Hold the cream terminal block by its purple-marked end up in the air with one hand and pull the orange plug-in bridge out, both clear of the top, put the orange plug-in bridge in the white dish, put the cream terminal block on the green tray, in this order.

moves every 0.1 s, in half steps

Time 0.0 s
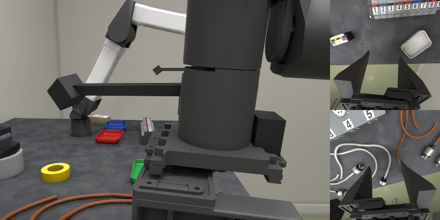C511 R498538301497600501511499599075 L515540448499600499511501599075

R500500500500500500491 L500500500500500500475
R497496505496494499500 L499502487500510500500
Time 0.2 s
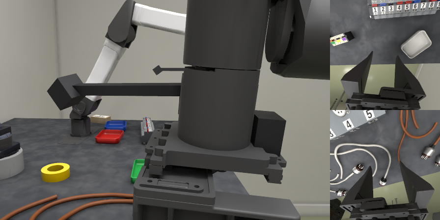C511 R498538301497600501511499599066 L515540448499600499511501599051

R492492515490484498500 L496506468500524498500
R482482531483466494500 L494512441499546496500
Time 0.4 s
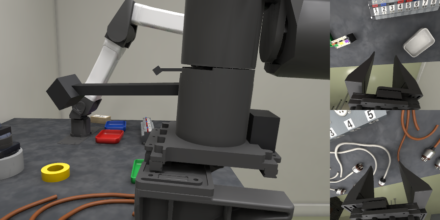C511 R497538303497600497506503600066 L515541444499600499520501598050

R471470548474450489500 L491518413499566496500
R466460562469438486500 L489516396498580493500
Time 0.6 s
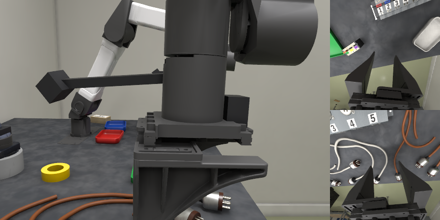C511 R494535308501599488488512599066 L514542435501600499541501591050

R463458563467434485500 L489516390498582493500
R462460561466434487500 L486518391499582496500
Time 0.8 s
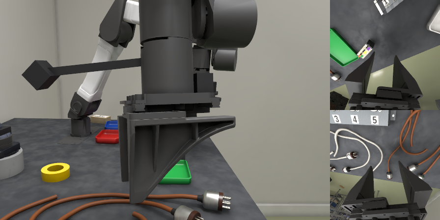C511 R491532314509597480469522592066 L513543425504600497563500577050

R462462559464434489500 L486522391501584496500
R468466554468442488500 L490522401499576496500
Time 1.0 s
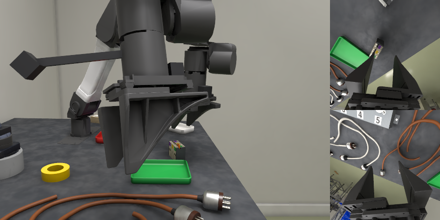C511 R488528320518594471451533581066 L512545415504600496582499558050

R475472541476456490500 L494516418499562496500
R483480525485472494500 L496510443499540498500
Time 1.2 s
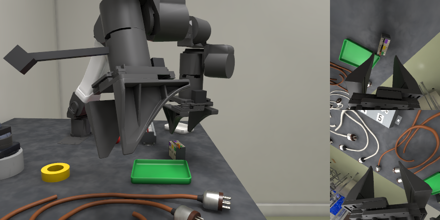C511 R486526324524592468443540572066 L511546409504600496590498543050

R493488511493486496500
L503504486498508500500
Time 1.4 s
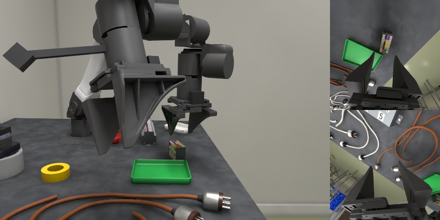C511 R486526325526591468441541569066 L511546407504600495592498539050

hold
L504504493500504500500
L502512492
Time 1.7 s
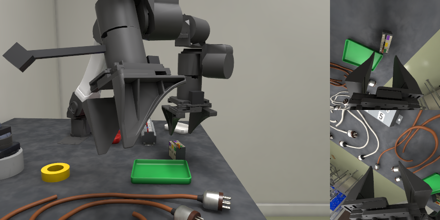C511 R486526325526591468441541569066 L510546407504600495593498538050

L502522492498502501500
L498540493
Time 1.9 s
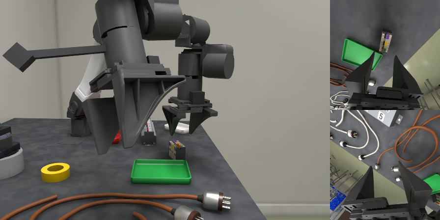C511 R486526325526591468441541569066 L511547406505600494592497538050

L493560494500504506500
L493566496
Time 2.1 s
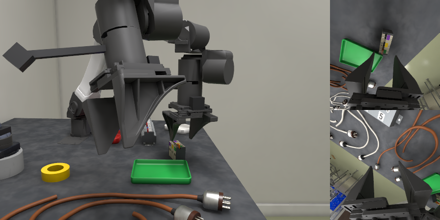C511 R486526325526591468441541569066 L511551406504600494593498538050

L495560497
L495550497
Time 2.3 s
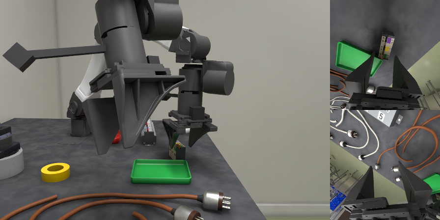C511 R486526325526591468441541569066 L511556405504600494593499538050

L492540498
L492530498
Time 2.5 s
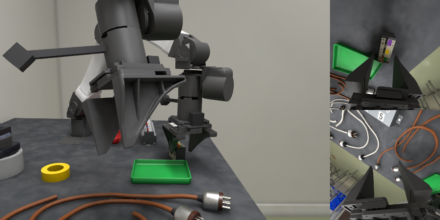C511 R486526325526591468441541569066 L511558405504600494593499537050

hold
hold
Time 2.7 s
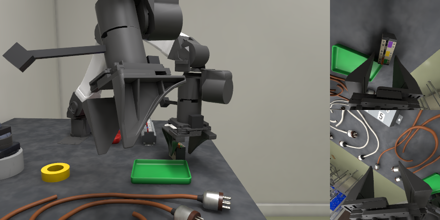C511 R486526325526591468441541569066 L511560405504600494593499537050

L494514499499502504460
L494514499499502504460
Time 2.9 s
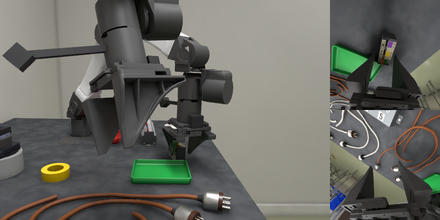C511 R486526325526591468441541569066 L511560405504600493593499537036

L494512499501502502464
L494512499501502502500
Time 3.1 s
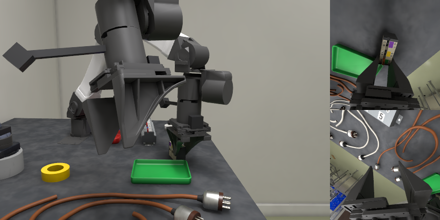C511 R486526325526591468441541569066 L510560405504600493593499537024

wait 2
R490490506492488498500 L496494499
R483484518487476495500 L495472497
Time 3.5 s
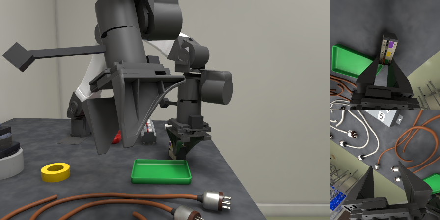C511 R485525325526591467440542568066 L510560405503600494593499537024

R474476537479460493500 L490438489495492505500
R467470549471448491500 L485410478485480509500
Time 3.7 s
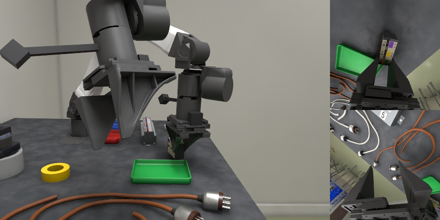C511 R483524329532588466434547558066 L509556405501600494592501539024

R465466557468442490500 L471404462474460514500
R467466558468440490500 L458408452466444518500
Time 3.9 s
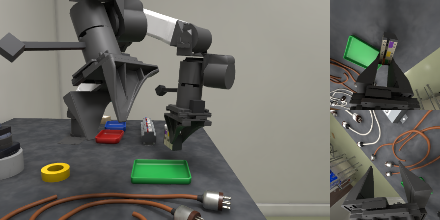C511 R480521335542584464426554540066 L507549402497599488587509548024

R467464556468440490500 L451418450463434524500
R467462556466438489500 L450424452462430529500
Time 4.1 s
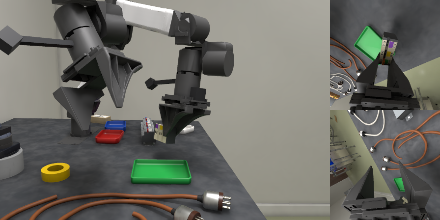C511 R478518341551579465422560520066 L502543397493597476575521563024

R467462556466440487500 L448428454463432534500
R467464556468440488500 L441432456465436541500
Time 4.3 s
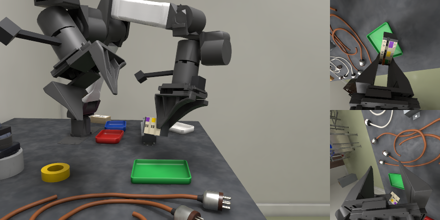C511 R475515347561573469423564498066 L498536393490592462556536574024

R467464556468440490500 L439432454467440547500
R465462555466440489500 L438432451468442552500
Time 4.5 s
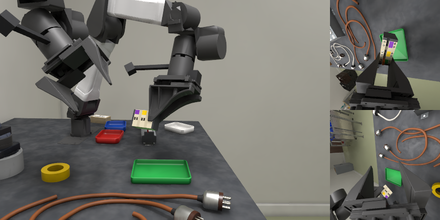C511 R472512353569568474427565478066 L492531388486586451535551579024

R467462558466440487500 L439430449469446556500
R466462560468440488500 L440428450470450561500
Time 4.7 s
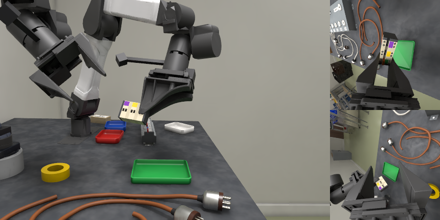C511 R468509358575563481436564458066 L487526383481578441511562578024

R466462562468438488500 L442426450471454565500
R466464560470442488500 L444430453474460563500
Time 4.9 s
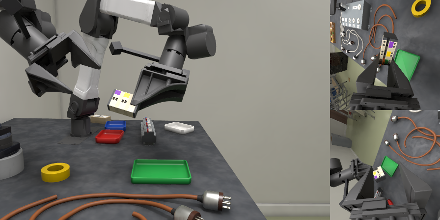C511 R465506364580559490448561440066 L482520379476568431485568572024

R473470549474452489500 L448438460478468554500
R481478536482464491500 L455452472483480541500
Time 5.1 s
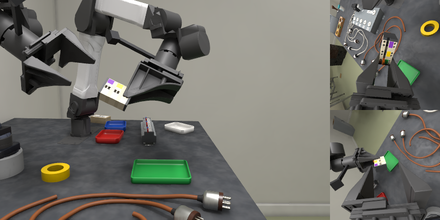C511 R462503370583556499461556427066 L478515374473559424464567565024

R489486520 L469466486488490524500
R496492507
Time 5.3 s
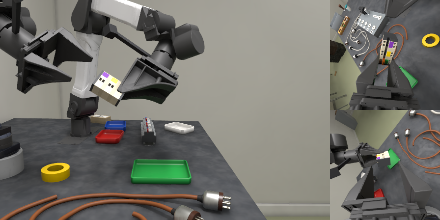C511 R461502372583555503467553422066 L476513373472554421455566561024

L490484499495500505500
hold
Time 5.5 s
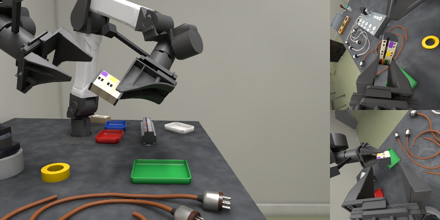C511 R461502372583555503468553422066 L475513373472554420454565560024

hold
R506502501505498497500 L490486499
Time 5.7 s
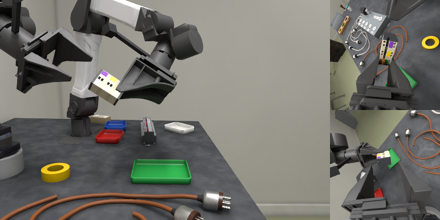C511 R461502372583555503468553422066 L475513373472554420454565560024

R514510501509498496500
R524520502512498495500
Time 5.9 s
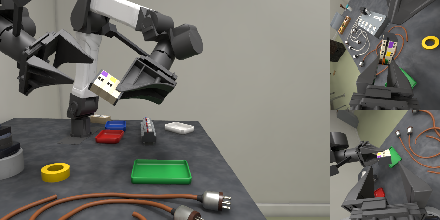C511 R462504373584555506469556423066 L475513373472554420454565560024

R535522501512500495500
R539520502
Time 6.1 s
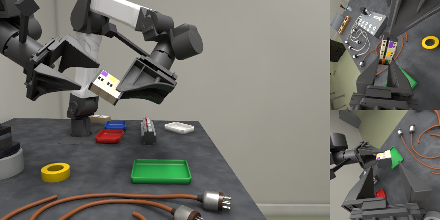C511 R466506373584553508469559426066 L475513373472554420454565560024

R535518501
R527514501
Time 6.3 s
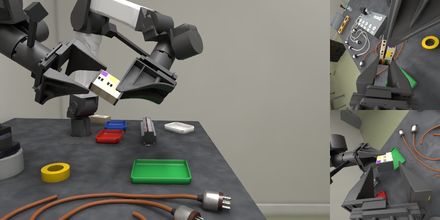C511 R469508374585552508470560426066 L475513373472554420454565560024

R519512499
R511506499
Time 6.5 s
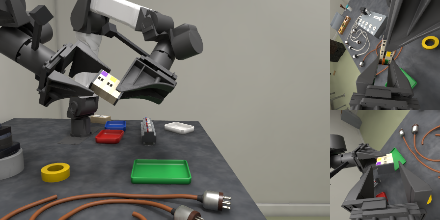C511 R470509374585552508470560426066 L475513373472554420454565560024

hold
hold
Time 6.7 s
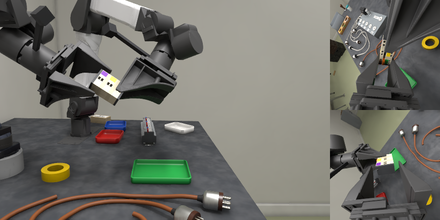C511 R470509374585552508470560426066 L475513373472554420454565560024

R500502498502500500460
R502502499502500500460
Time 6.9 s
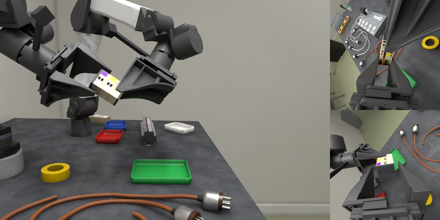C511 R470509374585552508470560426052 L475513373472554420454565560024

R503502497502500500460
R500502498502498500460
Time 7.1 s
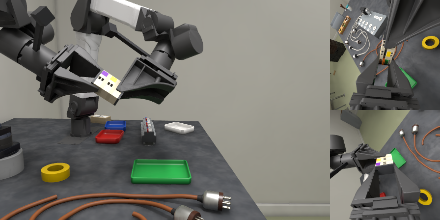C511 R471509374585552508470560426040 L476513373472554420454565560024

hold
hold
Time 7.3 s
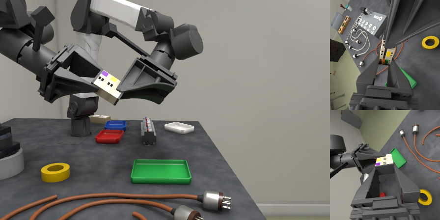C511 R471509374585552508470560426040 L476513373472554420454565560024

L490486499494502500520
hold
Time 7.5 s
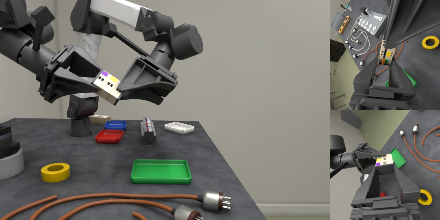C511 R471509374585552508470560426040 L475513373472553420454566560042

hold
R500500498
L493486502
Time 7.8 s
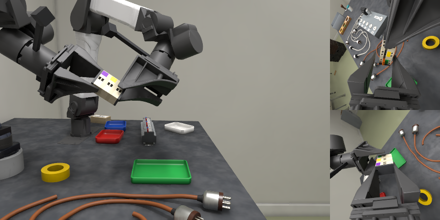C511 R471509374585552508470560426040 L475513373472553420454566560044

R500500498502500500500 L498482508
L504478516498500501500
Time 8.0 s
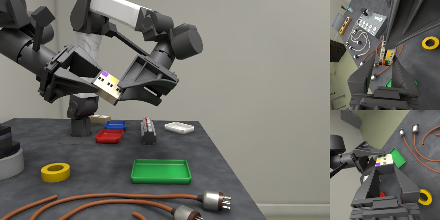C511 R471509374585552508470560426040 L475512373471553420454565560044

L516470527500500500500
L523466533
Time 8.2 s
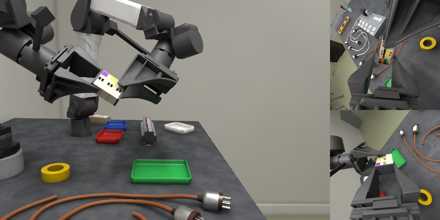C511 R471509374585552508470560426040 L476511376471553420453564560044

L520470528499500498500
L512484517500500500500
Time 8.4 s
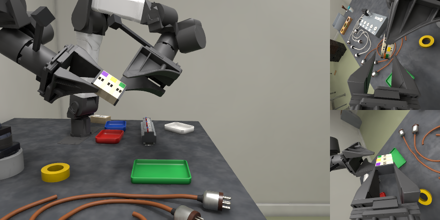C511 R471509374585552508470560426040 L478508379472554420454565560044

hold
L506498501
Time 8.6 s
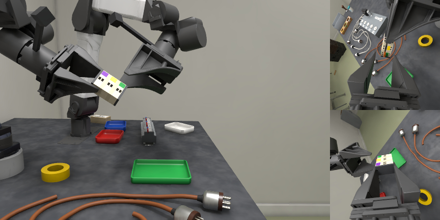C511 R471509374585552508470560426040 L478507380472554421454565560044

hold
hold
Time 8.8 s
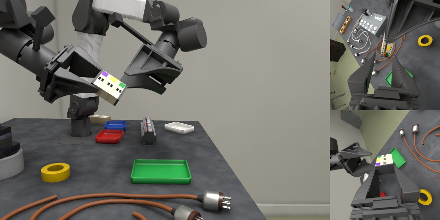C511 R471509374585552508470560426040 L478507380472554421453565560044

L503500497498498501470
L500502494496498501500
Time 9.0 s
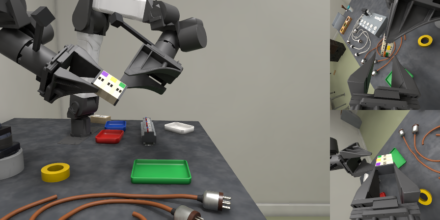C511 R471509374585552508470560426040 L478507379472554421453565560040

L498506491
L493506494
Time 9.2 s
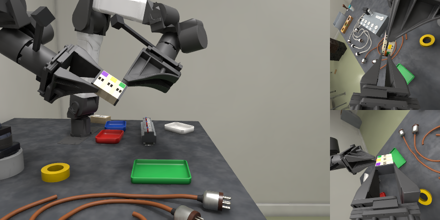C511 R471509374585552508470560426040 L479508378473553420453565559014

L493500496498500501500
L491496496
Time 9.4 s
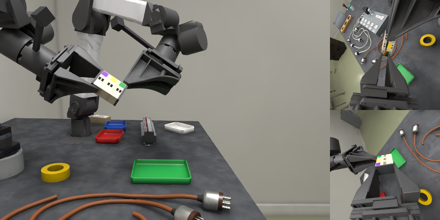C511 R471509374585552508470560426040 L479509378473553420452565559014

hold
hold
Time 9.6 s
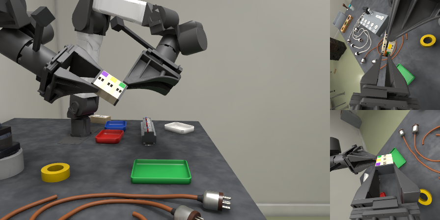C511 R471509374585552508470560426040 L479509378473553420452565559014

hold
L494492500498500500486
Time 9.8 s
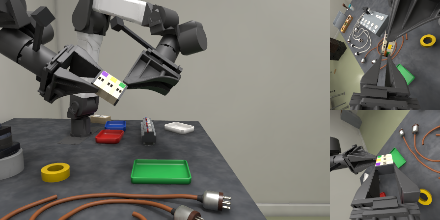C511 R471509374585552508470560426040 L479509378473553420452565559014

hold
hold
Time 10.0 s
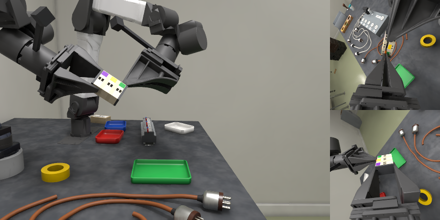C511 R470509374585553508470559425040 L479509378474553419452565559003

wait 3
R499510487493502504500 L500488502496498499500
R496520476486504507500 L505482505
R492532465479504511500 L505476505492498498500
R491544452471506515500 L508466508490496498500
R489554444466508520500 L510460511488496497500
R486562433461510523500 L511454513486496497500
R484566426456510526500 L511448513
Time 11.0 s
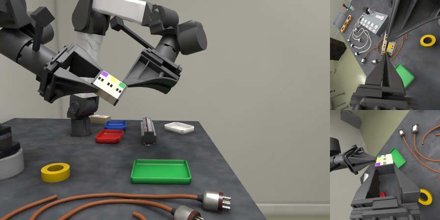C511 R470510373585553507469559426040 L479509378474553419452565559003

R483570419452512527500 L511444515484494496500
R482574415449512528500 L512440517
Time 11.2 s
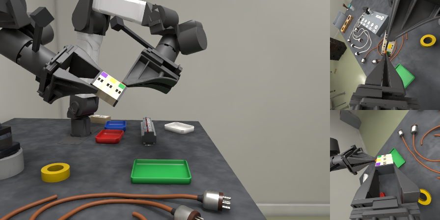C511 R470510372584554506468558425040 L480509378474553419452565558003

R483574413449512530500 L510438519483494496500
R487544445 L499452510
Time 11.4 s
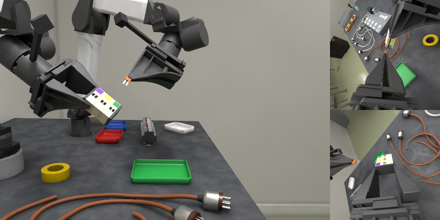C511 R469518365579562493461541417040 L482505381477550417451568554003

hold
hold
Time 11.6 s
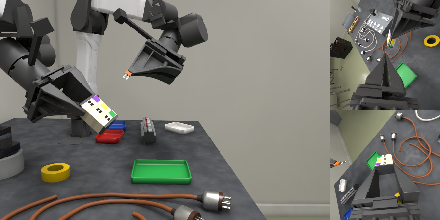C511 R468519362577563490459536416040 L482503381478549416451569553003

hold
R504506507503498503500 L502490517500498498500
